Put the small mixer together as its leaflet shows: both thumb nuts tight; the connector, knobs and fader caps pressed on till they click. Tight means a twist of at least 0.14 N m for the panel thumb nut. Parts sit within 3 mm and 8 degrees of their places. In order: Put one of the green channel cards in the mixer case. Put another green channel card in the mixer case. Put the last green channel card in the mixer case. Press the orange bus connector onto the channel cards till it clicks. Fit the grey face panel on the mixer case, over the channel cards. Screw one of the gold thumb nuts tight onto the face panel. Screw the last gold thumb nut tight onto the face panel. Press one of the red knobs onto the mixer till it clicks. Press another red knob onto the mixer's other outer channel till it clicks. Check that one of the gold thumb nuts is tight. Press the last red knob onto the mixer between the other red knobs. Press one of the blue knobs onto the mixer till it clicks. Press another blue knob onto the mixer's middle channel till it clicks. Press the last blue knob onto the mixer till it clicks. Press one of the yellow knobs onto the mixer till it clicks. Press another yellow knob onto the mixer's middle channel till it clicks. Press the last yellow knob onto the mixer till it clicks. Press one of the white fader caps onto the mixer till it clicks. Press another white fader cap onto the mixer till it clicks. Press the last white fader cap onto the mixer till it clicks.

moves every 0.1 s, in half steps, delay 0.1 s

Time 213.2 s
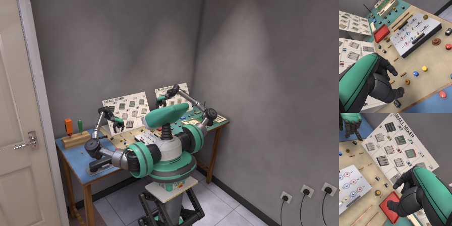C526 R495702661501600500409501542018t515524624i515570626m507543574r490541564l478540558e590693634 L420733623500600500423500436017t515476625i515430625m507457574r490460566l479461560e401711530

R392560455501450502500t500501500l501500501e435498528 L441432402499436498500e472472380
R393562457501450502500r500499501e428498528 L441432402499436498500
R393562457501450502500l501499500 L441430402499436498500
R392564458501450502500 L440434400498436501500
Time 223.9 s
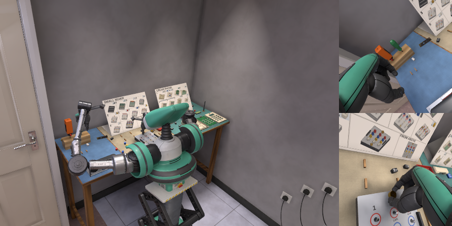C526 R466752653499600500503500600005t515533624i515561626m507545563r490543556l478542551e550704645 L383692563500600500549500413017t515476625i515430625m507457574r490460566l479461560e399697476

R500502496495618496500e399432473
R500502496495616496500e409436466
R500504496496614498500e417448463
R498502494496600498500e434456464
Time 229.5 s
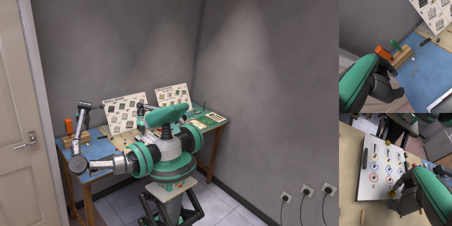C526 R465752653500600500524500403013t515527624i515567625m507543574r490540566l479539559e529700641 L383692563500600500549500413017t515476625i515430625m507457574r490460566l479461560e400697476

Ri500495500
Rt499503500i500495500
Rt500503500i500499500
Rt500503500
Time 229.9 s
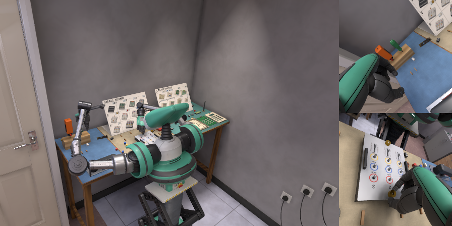C526 R465752653500600500524500403006t515532624i515563626m507544574r490540566l479539559e529700641 L383692563500600500549500413017t515476625i515430625m507457574r490460566l479461560e400697476

Rt500499500i500498499
Rt500503499i501493498
Rt501507498i502489497m500500497r500500497l500500498
Rt501510497i502487496l501500497
R501500502500504500500m500500497r500500497
R501500502500518500500m500500497r500500497l501501497
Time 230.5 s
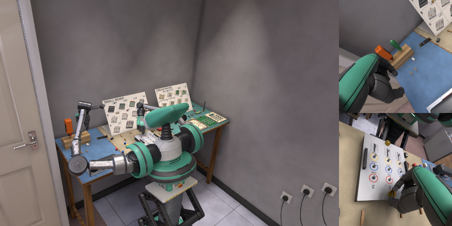C526 R465752653500600500524500403004t515533624i515561625m507544572r490540563l479539557e529700641 L383692563500600500549500413017t515476625i515430625m507457574r490460566l479461560e400697476

R501498502500538500500m500500497r500500497
R501498502500570500500m500500497r500500497l500500498e566494517
R500496504498596501500m500500497r500501497l500500498
R500494504498614501500e617492515
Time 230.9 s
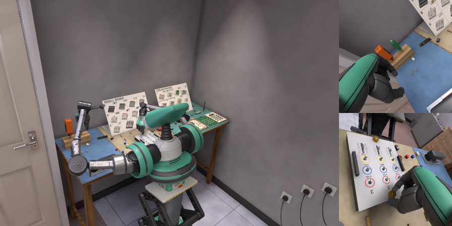C526 R465752653501600501490501401004t515534624i515561625m507544568r490540560l479540554e536700643 L383692563500600500549500413017t515476625i515430625m507457574r490460566l479461560e400697476

R500494504499620503500m500500497r500501498l500501498
R500494504499622503500e618482498
R500492504499618506500m500500497r500501498
R499492503499610506500e581472486
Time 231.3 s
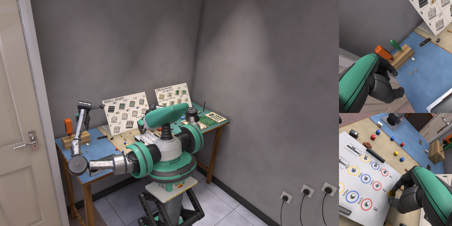C526 R465753653502600501421502439004t516533624i515561625m507544565r490541557l478541552e558698644 L383692563500600500549500413017t515476625i515430625m507457574r490460566l479461560e400697476

R500492500499600506500m500501498r500501499l500501499e558460484
R499492498498592504500e541454486
R498492497498586504500t500510497r499501499e520460487
R497494495497584502500e505470492
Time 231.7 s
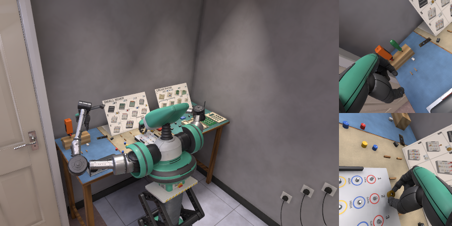C526 R466753653501600500400501504005t515532624i516560625m507545562r490542556l478542551e571691641 L383692563500600500549500413017t515476625i515430625m507457574r490460566l479461560e400697476

R500494496498586501500e494496502
R500494496498592501500e480514510
R499496498497600499500t504512497i502491497r500501500
R498498497497608499500
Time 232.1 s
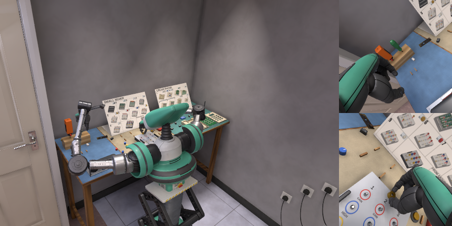C526 R466753653500600500421500561005t513532624i516560625m507545562r490543556l478542551e571689641 L384692563500600500549500413017t515476625i515430625m507457574r490460566l479461560e400697476

R498496497499616498500
R497498495499620498500e390476502
R497500495498622497500e380476495
R498502497498622497500t506511496e381480486
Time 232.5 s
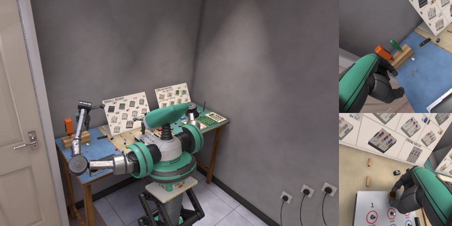C526 R466752654499600500499500600005t512532624i516560625m507545562r490543556l478542551e550686642 L384691563500600500549500413017t515476625i515430625m507457574r490460566l479461560e400697476

R499502498497624495500
R498502497495622496500e397500476
R498504497495620496500e402484466
R498502497496616498500e413476461
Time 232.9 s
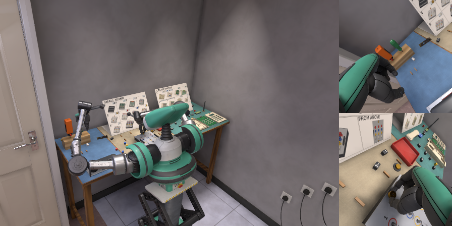C526 R466752653500600500567500575005t513533623i516560625m507545562r490543556l478542551e534685640 L384692563500600500549500413017t515476625i515430625m507457574r490460566l479461560e399697476

R498502497498602497500e429492467
R497502499496576498500
R499504498497546499500
R500504500497522499500t506510498i501489497
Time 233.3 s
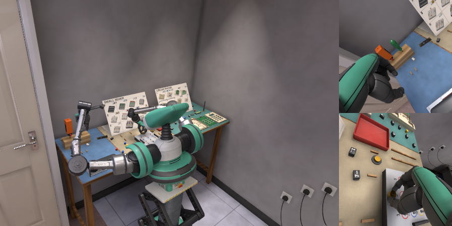C526 R466752653500600501598499521005t514533623i516561625m507545562r490543556l478542551e521683634 L383692563500600500549500413017t515476625i515430625m507457574r490460566l479461560e400697476

hold
hold
hold
Rt504509498i501491498
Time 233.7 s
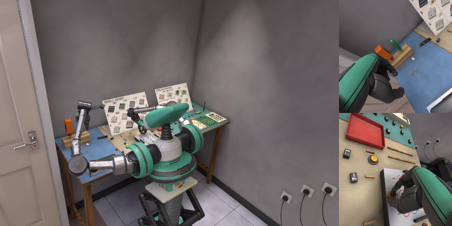C526 R466752653500600501599499516005t515533624i516561625m507545562r490543556l478542551e520684633 L383692562500600500549500413017t515476625i515430625m507457574r490460566l479461560e400697476

Rt501504499i500496499
Rt500499500i500501500
Rt500499500
Rt500498500i500501500
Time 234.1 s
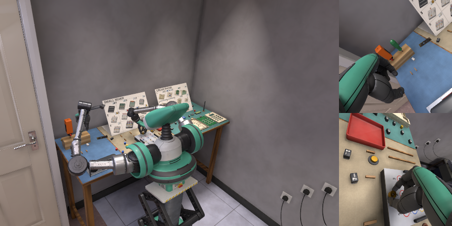C526 R466752653500600501599499516007t515532624i515562626m507545562r490543556l478542551e520684633 L383692563500600500549500413017t515476625i515430625m507457574r490460566l479461560e400697476

Rt500498500i500502500
Rt501497500i500503500
Ri500504500
hold
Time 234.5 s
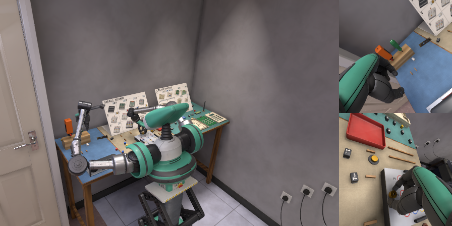C526 R466752653501600500599499516010t515529624i515564625m507545562r490543556l478542551e520684634 L383692563500600500549500413017t515476625i515430625m507457574r490460566l479461560e400697476

hold
Ri500502500
R502498499500488500500
R500498500500472500500
R500498500501442502500e522474505
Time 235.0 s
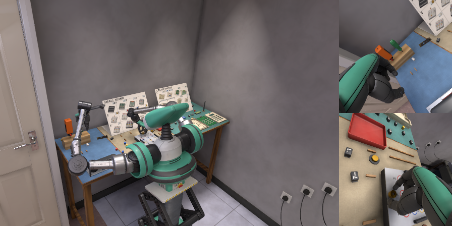C526 R466752653501600500598499521013t515528624i515567625m507545562r490543556l478542551e520684634 L383692563500600500549500413017t515476625i515430625m507457574r490460566l479461560e400697476

R499498498501412502500i500499500m500499505r500498503l501498502
R501498497501392502500t500499500m500498507r500497504l501498503e556460509
R501498497503384501500m499498507r500497504l501498504
R500496500503380501500m499500503r500499505l500499505
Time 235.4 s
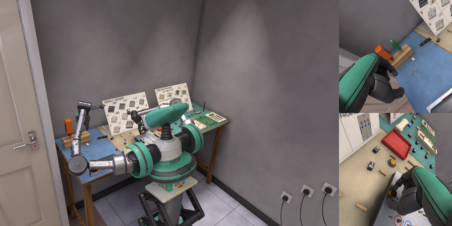C526 R466752653500600500568500574012t515528624i515567625m507543568r490541559l479540553e527678635 L383692563500600500549500413017t515476625i515430625m507457574r490460566l479461560e400697476

R500494500503380501500m500500502r500500504e597484518
R502496499501380502500m500500502r500501503l500500503e604490514
R502496499501380502500r500500502
R500498500502380503500m500500502r500500502l501500502e621540517
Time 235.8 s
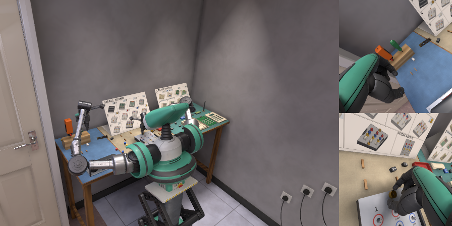C526 R466752653501600500490500600012t515527624i516567625m506543571r490540564l478539558e545675638 L383692563500600500549500413017t515476625i515430625m507457574r490460566l479461560e400697476

R499496503502382503500m500500502r500500502
R502498503504390502500
R502498503502400503500m500501502
R500498504501408502500
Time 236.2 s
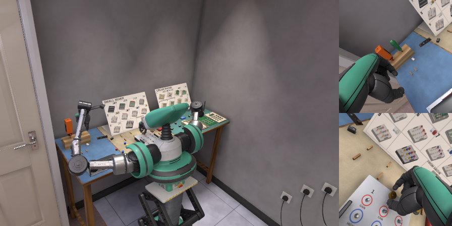C526 R465752653501600501422501562012t515527624i516567625m506542573r490540566l479539560e566682640 L384692563500600500549500413017t515476625i515430625m507457574r490460566l479461560e400697476

R500498507501416502500
R498498508501420502500e510544508 Le502500499
R501500509501418502500
R502502506500412500500
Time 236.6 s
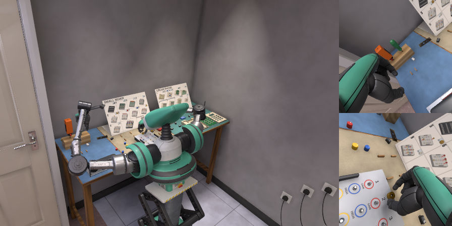C526 R465752653501600501400501507013t515527624i516567625m507543574r490540566l479539560e572689641 L383692563500600500549500413017t515476625i515430625m507457574r490460566l479461560e400697476

R502502503500406500500
R500504500499398498500
R500504500501388497500
R499504498501382497500e391516509
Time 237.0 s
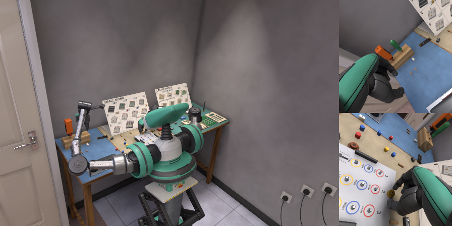C526 R465752653500600501418501442013t515527624i516567625m507543574r490540566l479539560e565697644 L384692563500600500549500413017t515476625i515430625m507457574r490460566l479461560e400697476

R498502497500380500500
R498502497502382499500
R501504497501388497500e383502481
R501502497502412496500
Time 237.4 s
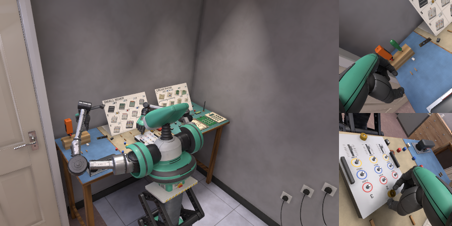C526 R465752653499600500487500401013t515527624i516567625m507543574r490540566l479539560e543700644 L383692563500600500549500413017t515476625i515430625m507457574r490460566l479461560e400697476

R501498497501440497500
R502500499501468497500
hold
hold
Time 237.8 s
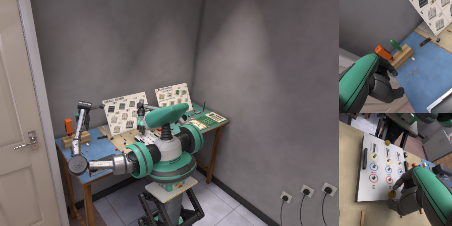C526 R465752653500600499524499403013t515527624i516567625m507543574r490540566l479539560e530700641 L383692563500600500549500413017t515476625i515430625m507457574r490460566l479461560e400697476

hold
R500498500
Rt500503500i500496500
Rt500504500
Ri500495500
Rt500503500i500495500
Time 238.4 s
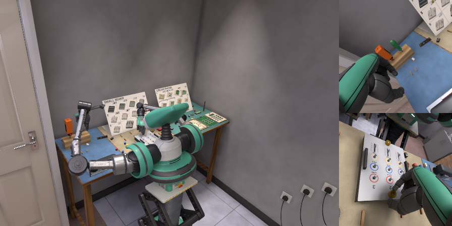C526 R465752653500600500524500403009t515530624i516564625m507543574r490540566l479539560e529700641 L383692563500600500549500413017t515476625i515430625m507457574r490460566l479461560e400697476

Rt500503500i499500500
Rt500503500
Rt500501500i501495499
Rt500504499i502490498m500500498r500500498l500500498
Rt500509497i502486496m500500497r500500497l500500497
Rt501510497m500500497r500500497l501500497
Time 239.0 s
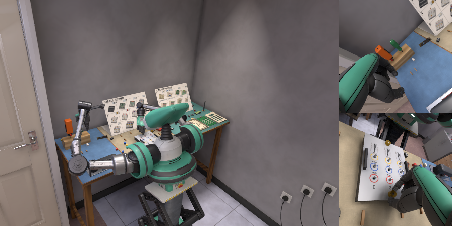C526 R465752653500600500524500403005t515532624i516562626m507544574r490540566l479539559e529700641 L383692563500600500549500413017t515476625i515430625m507457574r490460566l479461560e400697476

R501500502500506500500m500500497r500500497l501500497
R501500502500518500500m500500497r500500497
R499498503500542500500m500500497r500500497l500500498
R499498503500572500500m500500497r500500497l500500498e566496517
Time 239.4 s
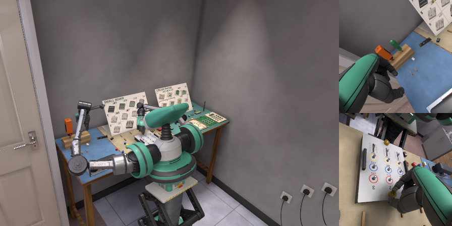C526 R465752653501600500519500402004t515533624i515561626m507544570r490540561l479539556e531700641 L383692563500600500549500413017t515476625i515430625m507457574r490460566l479461560e400697476

R500496504499598503500
R500496504499614503500m500500497r500501497l500501498e617490515
R500494504499620503500
R500494504498622501500t500508497m500500497l500501498e617484496
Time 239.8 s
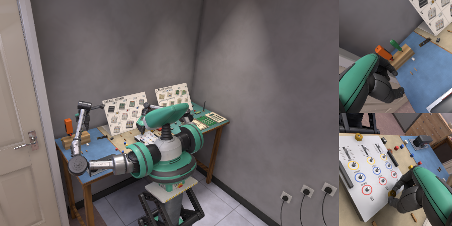C526 R465753653501600501460501408004t516534624i515561626m507544567r490540558l479539553e547700644 L383692563500600500549500413017t515476625i515430625m507457574r490460566l479461560e400697476

R499492503498618504500
R498492501499610506500m500501498r500501499l500501499e583468484
R498490501499600506500e560454482
R499490498498592504500e538454485
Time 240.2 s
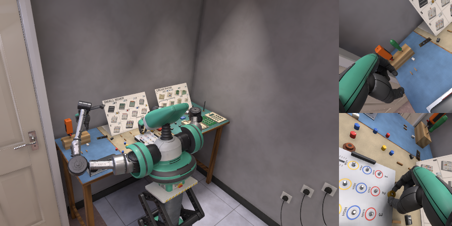C526 R465753653502600501406502466005t516532624i516560625m507544564r490541557l478541551e567696643 L383692563500600500549500413017t515476625i515430625m507457574r490460566l479461560e400697476

R500492496498586504500t500511497i502490497r499502499l500501500e520462487
R498494494498582501500e508480495
R500494496497586499500e495502503
R500494496497592499500
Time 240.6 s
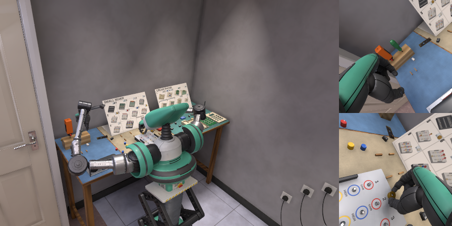C526 R466753653501600500404501527006t514532624i516559626m507545563r490543556l478542551e572689641 L383692563500600500549500413017t515476625i515430625m507457574r490460566l479461560e400697476

R498496497498600501500
R497496495499610498500t505511497
R498498494499618498500e401470505
R498500494499622498500
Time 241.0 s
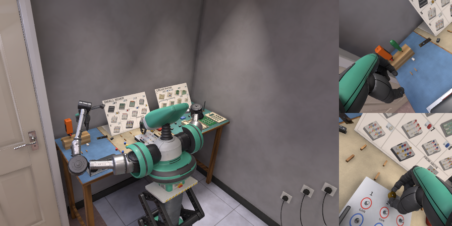C526 R466753654500600499443500582005t513532624i516560626m507545563r490543556l478542551e564688642 L384692563500600500549500413017t515476625i515430625m507457574r490460566l479461560e399697476

R498500497498622497500
R498500497496622498500e386500490
R500502496496622498500
R500502496495622496500e397502476
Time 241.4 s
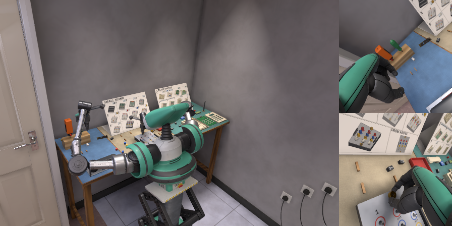C526 R466752654499600500523500597005t514532624i516560626m507545563r490543556l478542551e543685642 L384692563500600500549500413017t515476625i515430625m507457574r490460566l479461560e400697476

R498504494495620496500e403482465
R498502494497616495500e417478461
R500502496498598497500t505510497i501489496e432490468
R498504497496572498500
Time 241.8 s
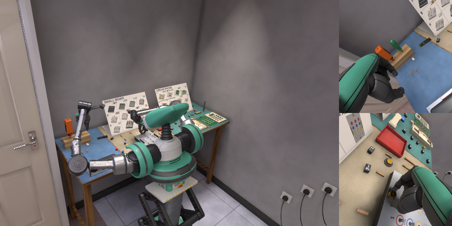C526 R466752653499600501587500550005t514533624i516561626m507545563r490543556l478542551e525683636 L384692563500600500549500413017t515476625i515430625m507457574r490460566l479461560e400697476

R498502497497544499500
hold
hold
hold
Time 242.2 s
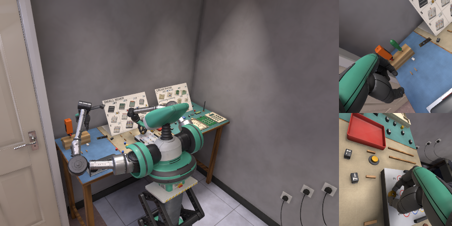C526 R466752653500600502599500516005t516533624i515561625m507545563r490543556l478542551e520684633 L384692563500600500549500413017t515476625i515430625m507457574r490460566l479461560e400697476

hold
R499502498t502507498i501491497
Rt501503499i501496499
Rt500499500i500501500
Rt500499500i500501500
Rt500498500i499501500
